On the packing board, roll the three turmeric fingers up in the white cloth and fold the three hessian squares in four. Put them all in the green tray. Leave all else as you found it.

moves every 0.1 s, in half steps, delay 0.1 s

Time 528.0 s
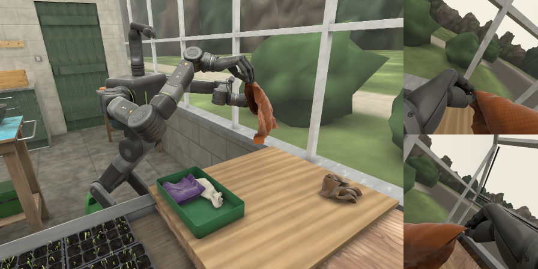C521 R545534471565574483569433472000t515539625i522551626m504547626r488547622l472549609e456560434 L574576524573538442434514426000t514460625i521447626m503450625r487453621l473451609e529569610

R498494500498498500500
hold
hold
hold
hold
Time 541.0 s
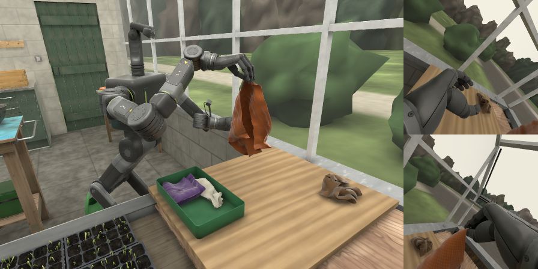C521 R545533471565574483569433473000t515539625i522551626m504547626r488547622l472549609e456559434 L550597516571517432431500428050t515486625i521420626m504420625r487420622l473419609e505616602

hold
hold
hold
R496492503500502500500 L496496501506500497500t500505500i500495500m500495500r500495500l500495500
R496486503500504500500 L492496502513500493500t500508500i500492500m500492500r500492500l501494500e495506495
R497478505500506500500 L486496501520500490500e488512492
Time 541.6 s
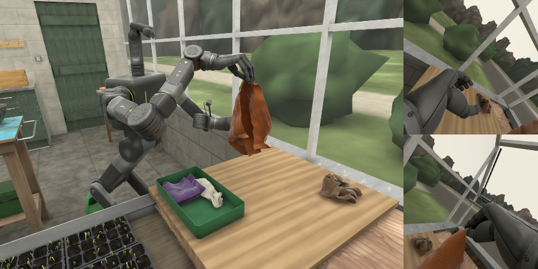C521 R544533471565574483569433472000t515539625i522551626m504547626r488547622l472549609e457558434 L550596516572518432431503428056t515488625i521417626m504418625r487417622l472415609e504617602

R495474505500508500500 L484494499526500489500i500497500
R495470505500508498500 L483492497530500488500l499498500
R495472505500508500500e507474507 L481494498530500486500
R495472505500508500500 L482496500530500486500
R495470505500508500500 L484494499530498486500
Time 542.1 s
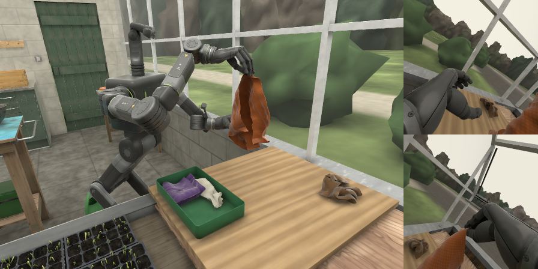C521 R544526471564574478567433467000t515539625i522551626m504547626r488547622l472549609e460552437 L545596516574527438433529432066t515494625i521413626m504413625r487412622l472410609e505616601

R495472505500508500500 L483494497530500486500e503500493
R495472505500508500500 L483494497530500488500e491510496
R494472503500508500500 L482496500528500488500e485514495
R495470505498508500500 L482494500528500486500e485512497
R495472505498508500500 L481496498530500486500
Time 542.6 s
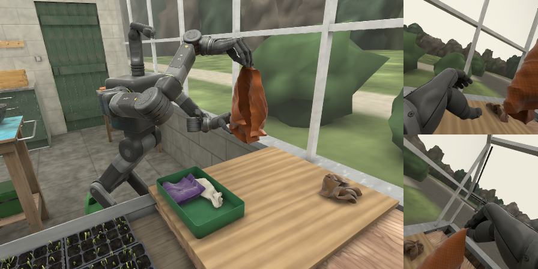C521 R543519472562574474564433462000t515539625i522551626m504547626r488547622l472549609e463546440 L541595515578534448438555443066t515494625i521413626m504413625r487412622l472411609e503618599

R497470505500508498500 L483494497530500486500
R497472505500508498500 L485494497528500486500e499502496
R494472503500508500500 L485494497528500488500e489510496
R493472505500506500500 L485494495530500488500
R493472507500506500500 L485492495530500486500
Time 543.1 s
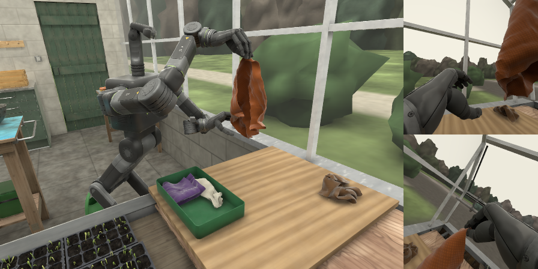C521 R542512472560574469561433458000t515539625i522551626m504547626r488547622l472549609e465540444 L537594514582538458446575462066t515494625i521413626m504413625r487412622l472411609e503618598

R496474509500508500500 L487492494530500486500
R496474509500508500500 L486494492526498487500
R496478509500508500500 L484490489519494480500e495502483
R493482507500508500500 L479488484511490473500e481514475
R493484507500506498500 L478488480507488472500
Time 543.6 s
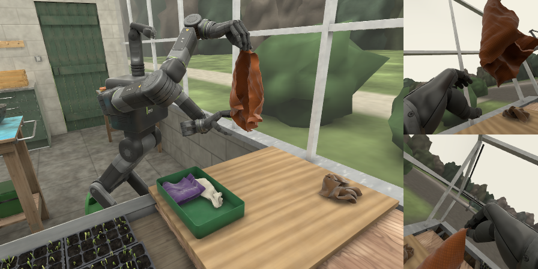C521 R541506474557574465558433453000t515539625i522551626m504547626r488547622l472549609e467534449 L534592512590533470460590480066t515494625i521413626m504413625r487412622l472411609e502618595

R495486507500506498500 L481486477504488471500
R495486507500506500500 L483482475504488471500
R496486509500506500500 L485482474504488471500
R496486511500506500500 L485480474504488471500
R494486511500506500500 L485482474506488470500e494496469
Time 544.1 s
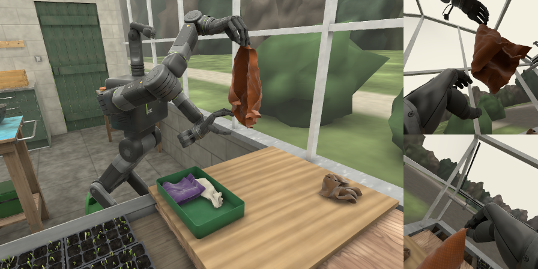C521 R540503475556574462555433450000t515539625i522551626m504547626r488547622l472549609e468531452 L530587506598508482489598482066t515494625i521413626m504413625r487412622l472411609e501617584

R494486511498506500500 L487482474506488470500e486502470
R494486511498506500500 L487484474504490471500e490498469
R496486511500506500500 L487482474504490471500
R496486511500506500500 L489480474504488471500
R494488511500506500500e498480511 L489482476504488471500
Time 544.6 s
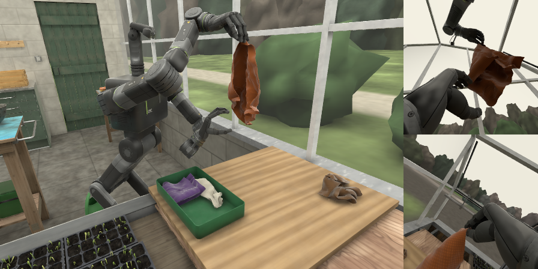C521 R539499478553574459552433447000t515539625i522551626m504547626r488547622l472549609e469527456 L526582498598481493518598488066t515494625i521413626m504413625r487412622l472411609e500615575

R494486511500506500500e494474509 L489482476506488470500
R494486511500506500500e494476509 L489482476507488472500
R494488511500506500500e496480511 L487482476505488473500
R494486511500506500500e496478513 L489482476504488471500
R496486513500506500500e494476513 L491482475506488470500
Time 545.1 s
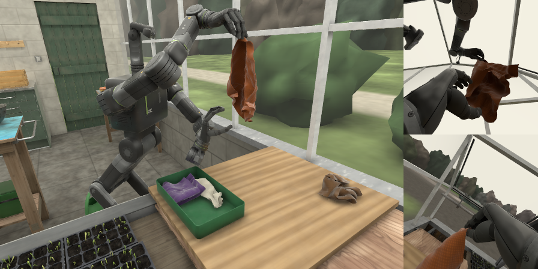C521 R538497480550574456549433444000t515539625i522551626m504547626r488547622l472549609e468521459 L523576491589455503546589497066t515494625i521413626m504413625r487412622l472411609e500609567

R496486511500506500500e494476513 L489482476506488470500
R494488511500506500500e494478513 L490482478505488473500
R494488509500504498500e494480509 L493484483504492479500
R495492507500504498500e493484505 L496490489504494487500
R497494505500502500500 L497492494501498494500
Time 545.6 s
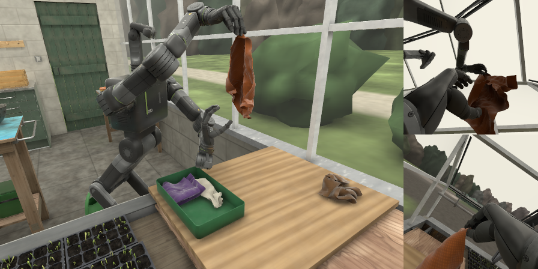C521 R537494482549574453546433442000t515539625i522551626m504547626r488547622l472549609e466515462 L521572485575434508566575506066t515494625i521413626m504413625r487412622l472411609e501604560

R499496504 L498496500500500498500
hold
hold
hold
hold
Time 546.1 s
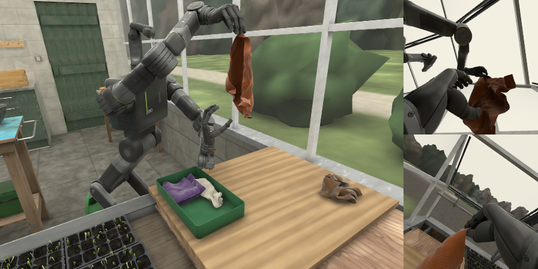C521 R537494482548574453546433441000t515539625i522551626m504547626r488547622l472549609e466515462 L520571485574433509567574507066t515494625i521413626m504413625r487412622l472411609e501604560

hold
hold
hold
hold
hold
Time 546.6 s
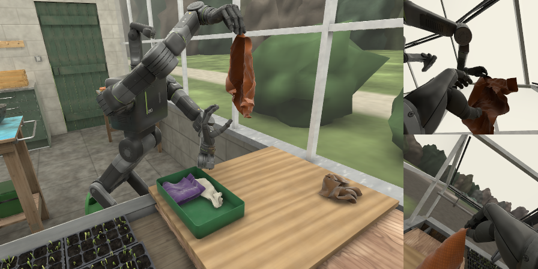C521 R537494482548574453546433441000t515539625i522551626m504547626r488547622l472549609e466515462 L520571485574433508567574507066t515494625i521413626m504413625r487412622l472411609e501604560

hold
hold
hold
hold
hold
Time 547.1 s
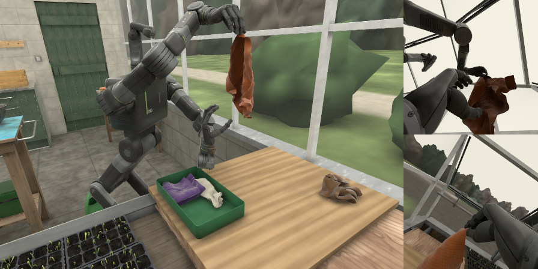C521 R537494482548574453546433441000t515539625i522551626m504547626r488547622l472549609e466515462 L520571485574433508567574507066t515494625i521413626m504413625r487412622l472411609e501604560

hold
hold
hold
hold
hold
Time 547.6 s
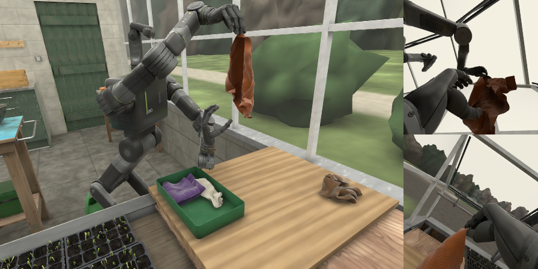C521 R537494482548574453546433441000t515539625i522551626m504547626r488547622l472549609e466515462 L520571485574433508567574507066t515494625i521413626m504413625r487412622l472411609e501604560

hold
hold
hold
hold
hold
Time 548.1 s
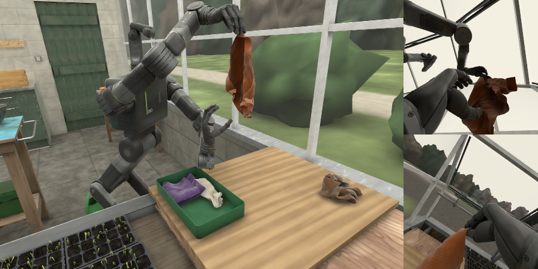C521 R537494482548574453546433441000t515539625i522551626m504547626r488547622l472549609e466515462 L520571485574433508567574507066t515494625i521413626m504413625r487412622l472411609e501604560

hold
hold
hold
hold
hold
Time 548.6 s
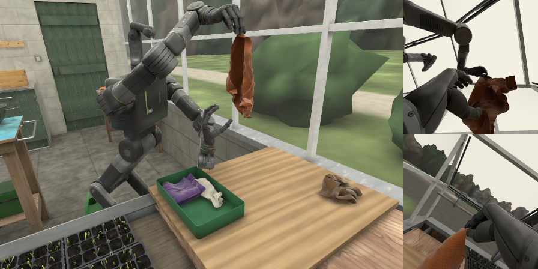C521 R537494482548574453546433441000t515539625i522551626m504547626r488547622l472549609e466515462 L520571485574433508567574507066t515494625i521413626m504413625r487412622l472411609e501604560

hold
hold
hold
hold
hold
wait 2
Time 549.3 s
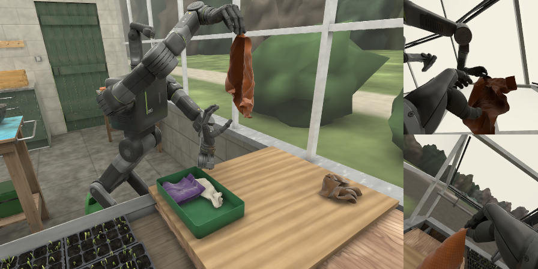C521 R537494482548574453546433441000t515539625i522551626m504547626r488547622l472549609e466515462 L520571485574433508567574507066t515494625i521413626m504413625r487412622l472411609e501604560

hold
hold
hold
hold
hold
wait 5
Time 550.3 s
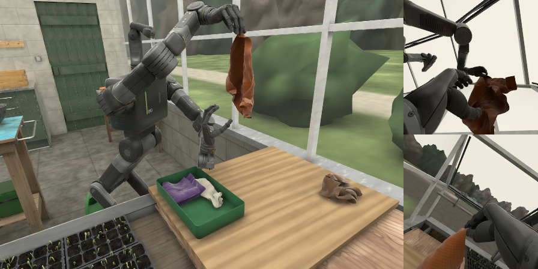C521 R537494482548574453546433441000t515539625i522551626m504547626r488547622l472549609e466515462 L520571485574433508567574507066t515494625i521413626m504413625r487412622l472411609e501604560

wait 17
L502490502m500501500r500501500
L506482499500502502500t500494500i500504500m500505500r500505500l500504500
L509472496500504502500t500491500
L511466494500504502500t500496500i500504500m500505500r500505500l500503500
L513462493500504502500t500497500i500504500m500505500r500505500l500504500
